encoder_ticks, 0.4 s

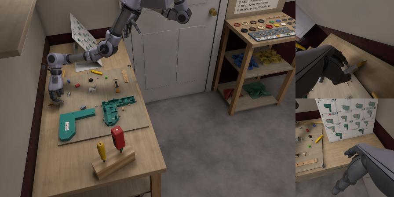R joints -29 1 136 -157 91 -165, 223 -64 1049, -37 43 -82, 92 6 -39, 96, tips 15 -12 123, 26 105 124, 5 106 125, -16 106 122, -40 102 103. L joints 19 20 56 -17 -85 105, 437 564 920, 0 0 -100, 34 -94 0, 30, tips 15 -24 125, 22 -69 125, 5 -70 125, -11 -40 66, -27 -37 59. Torso joints 730. Base. Camera -475 1311 1846, 29 -67 -68, -93 -37 -4
1720,2063,3597,266,3080,168,96,15,-12,123,26,105,124,5,106,125,-16,106,122,-40,102,103,2264,2279,2685,1857,1086,3239,30,15,-24,125,22,-69,125,5,-70,125,-11,-40,66,-27,-37,59,730,0,0,2048

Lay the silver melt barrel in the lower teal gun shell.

1720,2061,3597,265,3080,168,96,15,-12,123,26,105,124,5,106,125,-16,106,122,-40,102,103,2280,2273,2604,1845,1150,3256,30,15,-25,124,22,-69,125,5,-70,125,-11,-40,66,-27,-38,59,730,0,0,2048
